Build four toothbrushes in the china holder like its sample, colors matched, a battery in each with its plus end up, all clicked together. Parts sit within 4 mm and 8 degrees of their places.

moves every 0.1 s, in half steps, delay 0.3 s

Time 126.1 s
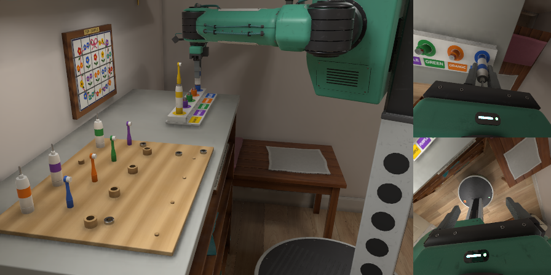C522 R579524588500600501553499585110e622483668 L492584627500600500518500598023e496522534

hold
L502502496
L502506496
L500510497
L500514497
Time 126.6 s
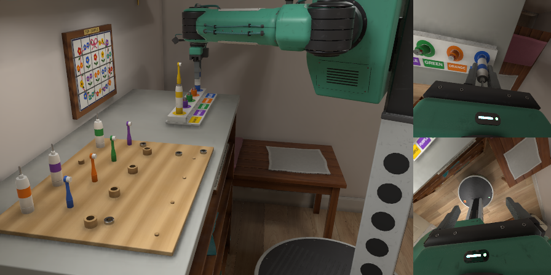C522 R579524588500600501553499585110e622483668 L492584627500600500518500598023e496522534

L500520497
L500524497
hold
hold
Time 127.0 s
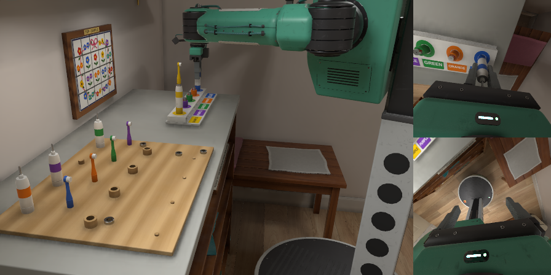C522 R579524588500600501553499585110e622483668 L492585627500600501518499598023e496522534

L500514497
L500504497
L500496497
L502490496
L502488496
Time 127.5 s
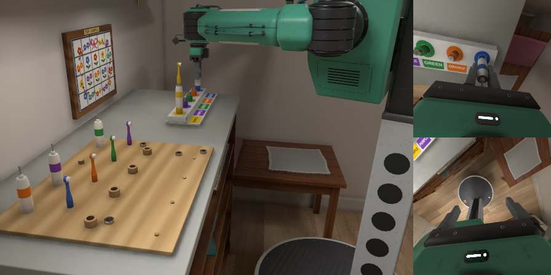C522 R579524588500600501553499585110e622483668 L492585627500600500518500598023e496523534

hold
hold
hold
hold
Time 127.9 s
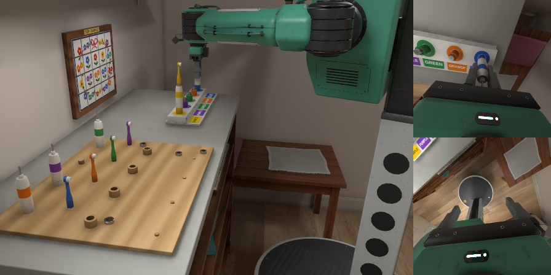C522 R579524588500600501553499585110e622483668 L492583627500600500518500598023e496522534

L502502499
L500506497
L502504496
L502500496500500500519
hold
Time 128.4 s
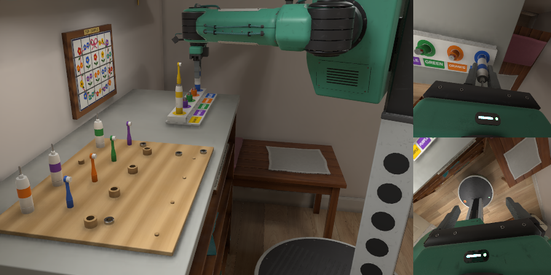C522 R579524588500600501553499585110e622483668 L492584628500600500518500598023e496522534

L500498497
hold
hold
hold
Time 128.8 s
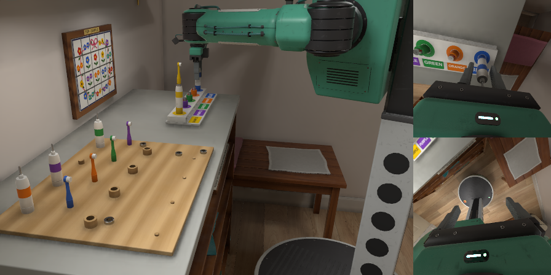C522 R579524588500600501553499585110e622483668 L492584627500600500518500598042e496523534

L502486496
L502468496
L505446496e501470504
L511428495e501462504
L520420490e499460498
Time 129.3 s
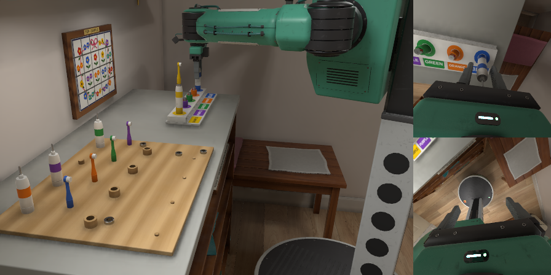C522 R579524588500600501553499585110e622483668 L492582627500600500518500598042e496521534

L532424482e493460487
L537444463
L537466446
L532490418
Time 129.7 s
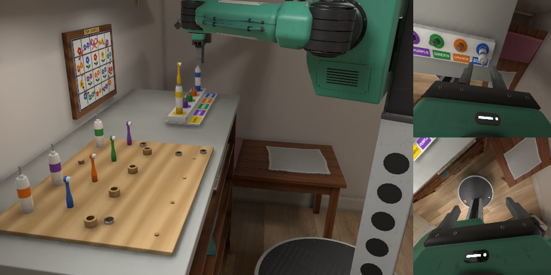C522 R579524588500600501553499585110e622483668 L496566626500600500518500598042e495512532

L525508395
L515520381e449506406
L507526377
L500530374
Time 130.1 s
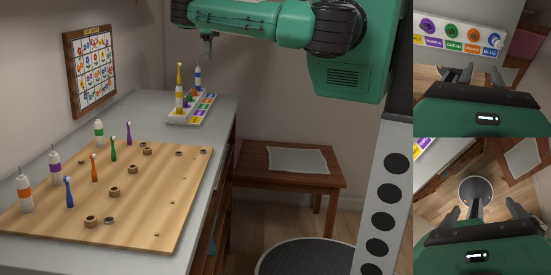C522 R579524588500600500553499585110e622483668 L503563610500600501518499598042e485511518

L495532373
L487532373498500501500
L485532373e481512381
L482532372e488514378
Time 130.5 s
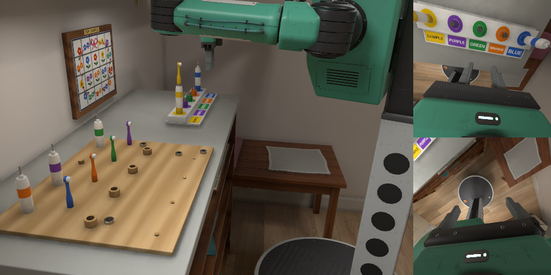C522 R579524588500600500553499585110e622483668 L504569583500600501518499598042e476513494

L479528375e497518376
L477528376e507516377
L475528377e515514373
L474524378e525510374
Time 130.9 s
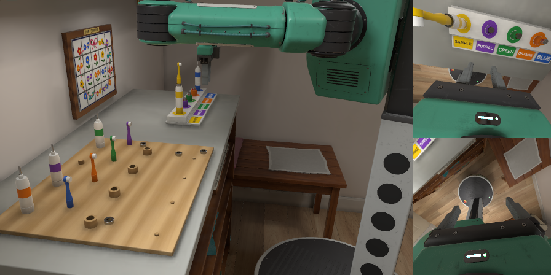C522 R579523588500600501553499585110e622483668 L500575556500600501518499598042e473516466

L471522378e537508370
L469522379497500500500e544508377
L467520379e554504380
L465518383
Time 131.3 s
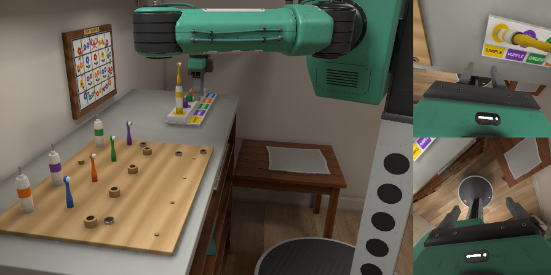C522 R579524588500600501553499585110e622483668 L493581529500600501518499598042e479519437

L462514382
L459510382
L456510384
L452506386
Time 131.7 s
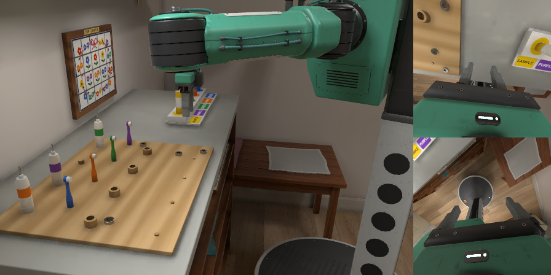C522 R579524588500600501553499585110e622484668 L485586503500600500518500598042e493520411

L448502387
L446498388
L443496391
L438490394
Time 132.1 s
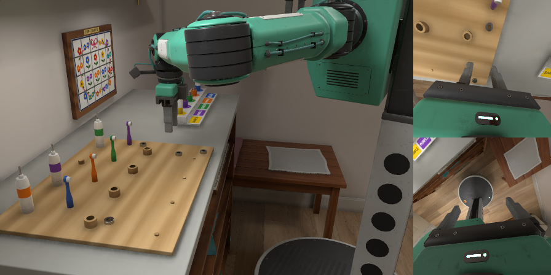C522 R579524588500600501553499585110e622484668 L474587477501600500518500598042e511520392

L434486395
L430482400
L427478402
L425474403
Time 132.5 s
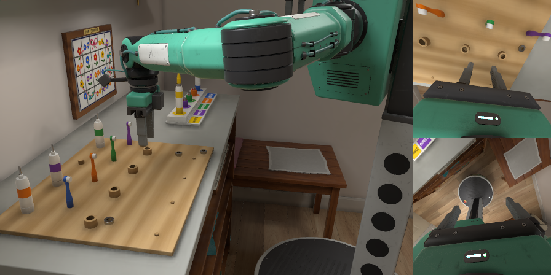C522 R579524588500600501553499585110e622484668 L460586453501600500518500598042e522519384

L423470407
L420468413
L416468415
L415466420
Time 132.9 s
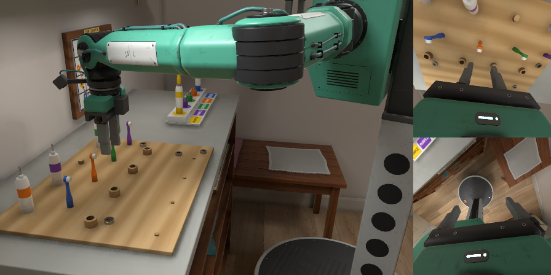C522 R579524588500600501553499585110e622484668 L444581431501600500518500598042e523518384

L417466426
L427472437e451498535
Re498500501 L439478450e454492536
L453488465
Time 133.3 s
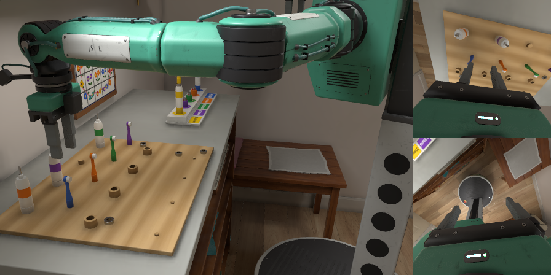C522 R579524588500600501553499585110e622484668 L425574413501600500518500598042e515519389

L465496479
L480510490
L493514497500500503500
L501510502
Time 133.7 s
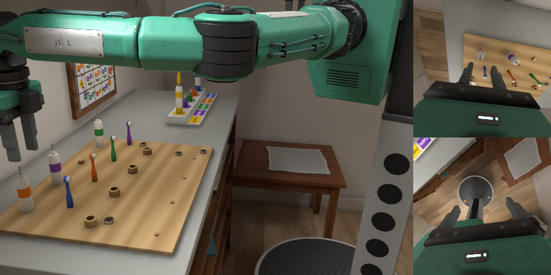C522 R579524588500600501553499585110e622484668 L414572404501600500518500598042e507518396

hold
hold
hold
hold
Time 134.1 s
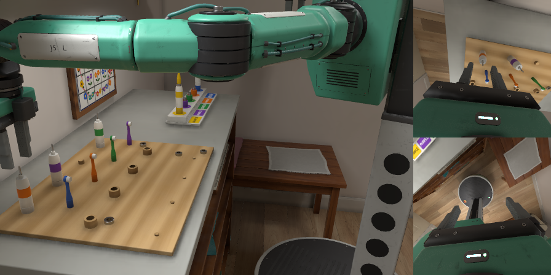C522 R579524588500600501553499585110e622483668 L413575403500600500518500598042e506518396

hold
L504496502
L506496505
hold
L504496502
hold
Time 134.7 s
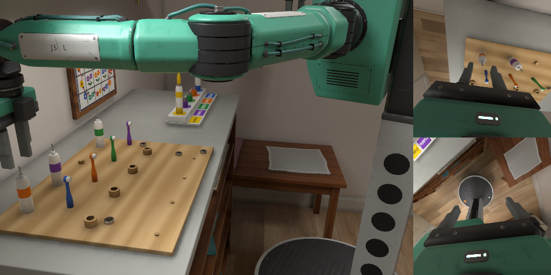C522 R579524588500600501553499585110e622484668 L413575404500600499518501598042e506518396

hold
L503504500
L503514500
L503530500
L502542499
L502550499
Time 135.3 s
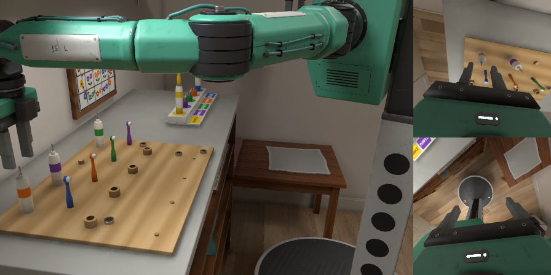C522 R579524588500600501553499585110e622484668 L413576404500600499518501598042e506518396

L503552500
L503546500
L504538502
L503526500
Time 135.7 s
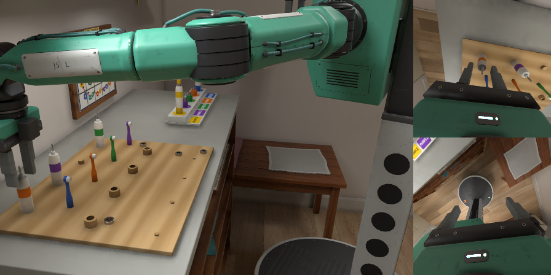C522 R579524588500600501553499585110e622484668 L413587403500600499518501598042e505520397

L503516500
L503506500
hold
L503496500
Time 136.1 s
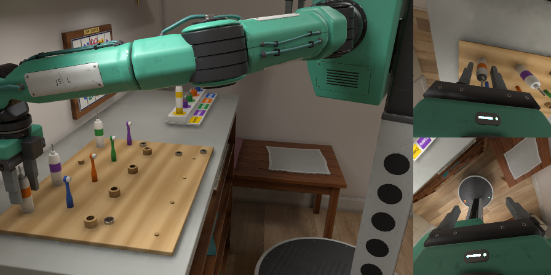C522 R579524588500600501553499585110e622484668 L413594403500600499518501598042e505521397

L503496500500500500460
L503496500500500500460
L503496500500500500466
hold
hold
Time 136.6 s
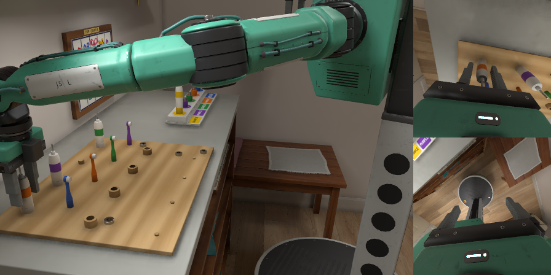C522 R579524588500600501553499585110e622484668 L413595403500600499518501598024e505521397

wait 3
L503484500
L504468502
L505446504
L512428506
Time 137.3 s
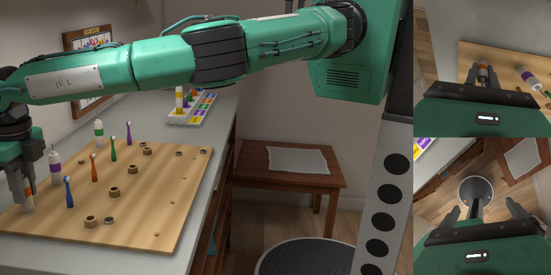C522 R579524588500600501553499585110e622484668 L413594403500600499518501598023e505521397

L530424518
L549432531
L571448547
L588464564500500500500
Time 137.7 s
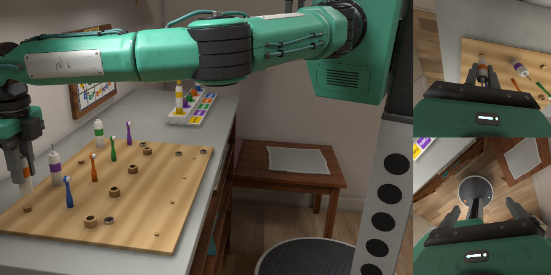C522 R579524588501600501553499585110e622484668 L416581405500600499518501598023e509519394

L597482576
L601496582
Re497500500 L599506586e536506479
L596512589
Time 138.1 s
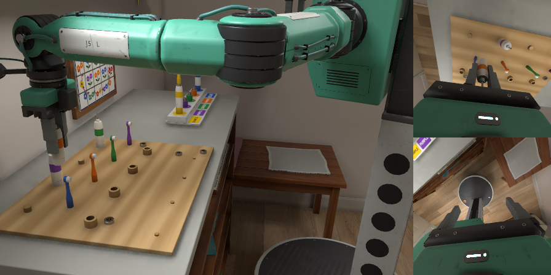C522 R579524588501600501553499585110e622484668 L433573418499600499518501598023e521518385

L592514594
L589514596
L585510601
L579508606
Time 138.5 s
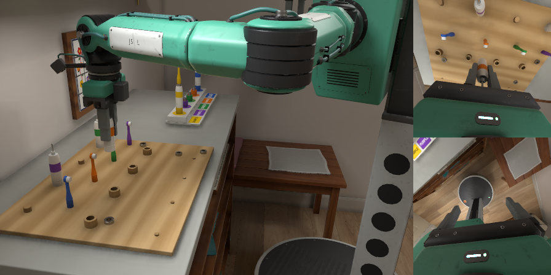C522 R579524588501600501553499585110e622483668 L453575437499600499518501598023e528519381

L571504609
L565500614
L558496618
L552492620
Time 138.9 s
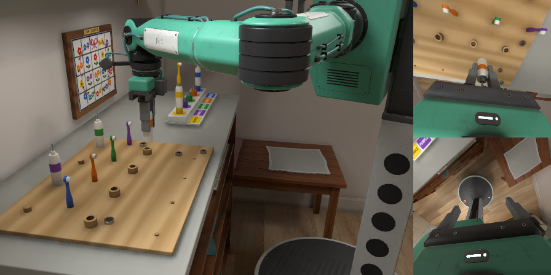C522 R579524588500600501553499585110e622483668 L470577460499600499518501598023e523518384

L546488622e405498576
Re500500500 L540486624e404492592
L533484624e408488601
L529482625
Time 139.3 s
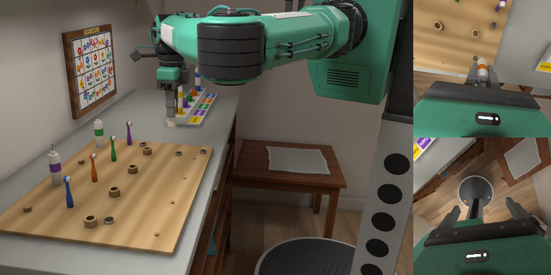C522 R579524588500600501553499585110e622483668 L481575486500600499518501598023e505518397

L524482626
L521482625
L516484624
L511484625e453488633
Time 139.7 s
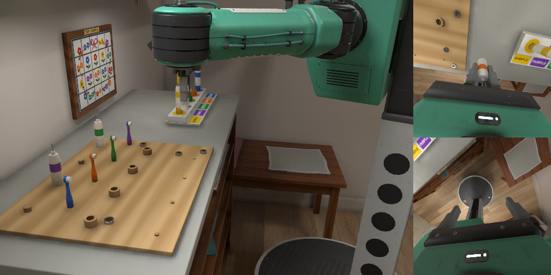C522 R579524588500600501553499585110e622483668 L487572514500600499518501598023e486516421

L511486628e463486633
L510488626e474492635
L507492626e484496632
L503496626e494496628
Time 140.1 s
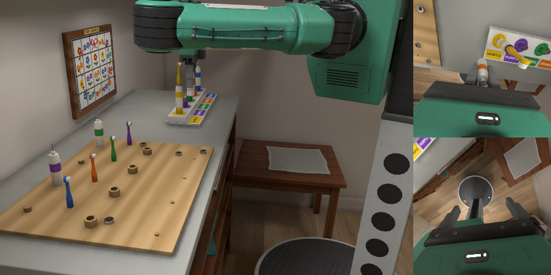C522 R579524588500600501553499585110e622483668 L489569541500600499518501598023e475514450

L501500625
L501500625
L499506624
L496512621
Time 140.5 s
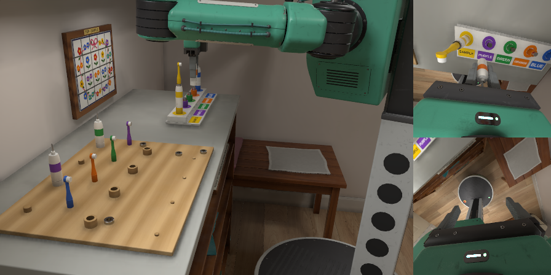C522 R579524588500600501553499585110e622483668 L490568570500600499517501598023e474513479

L495516610e531508608
L495520592e532510593
L496524570503500500500e528516569
L495530548
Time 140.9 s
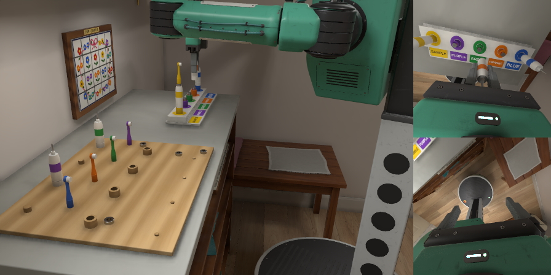C522 R579524588500600501553499585110e622483668 L490571596499600499518501598023e479514504

L494528522
L497524502
L498512497
hold
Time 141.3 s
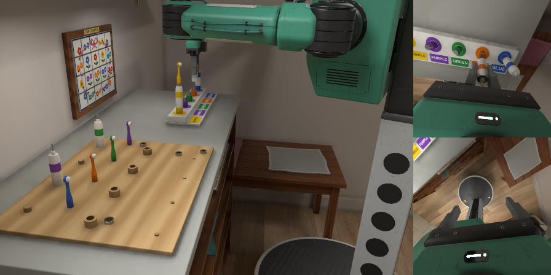C522 R579524588500600501553499585110e622483668 L489577608499600499518501598023e484518516

hold
hold
hold
hold
L500498493
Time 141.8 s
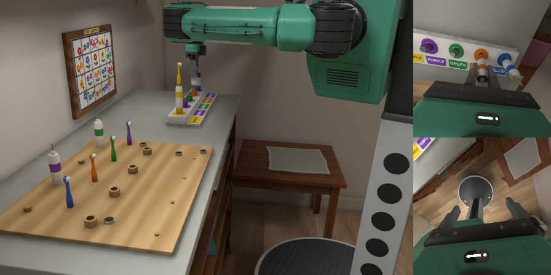C522 R579524588500600501553499585110e622483668 L489579609499600500518500598023e484519516

L499498491
hold
hold
hold
hold
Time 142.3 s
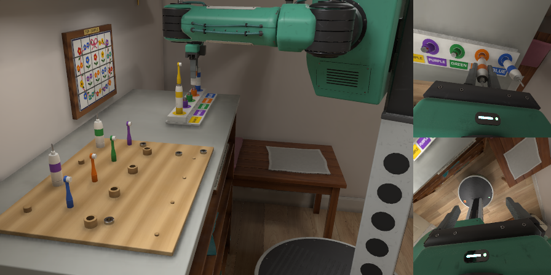C522 R579524588500600501553499585110e622483668 L489579608499600500518500598023e484519515

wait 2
L500500497
L500502497
L502506499
L502506499
L500506497
L500508497
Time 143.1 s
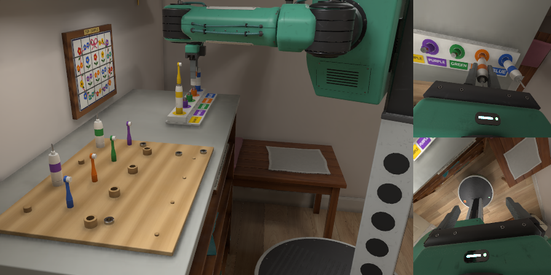C522 R579524588500600501553499585110e622483668 L489580608499600500518500598023e484519515

L500508497
L500508497
L500506497
L500506497
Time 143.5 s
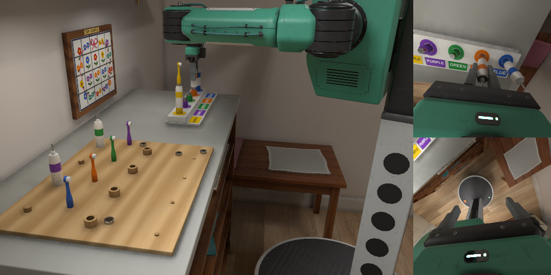C522 R579524588500600501553499585110e622483668 L489582608499600500518501598023e484521515

L500504497
hold
hold
L502498496
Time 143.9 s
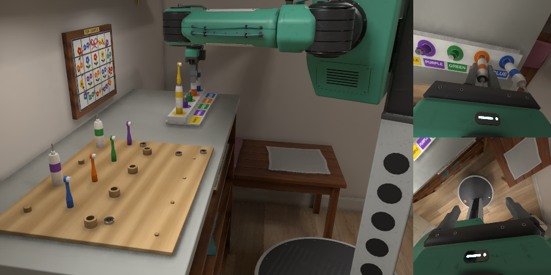C522 R579524588500600501553499585110e622483668 L489584608499600500518501598023e484522515

hold
L500500497
L500504497
L500508497
L500512497
L500516497
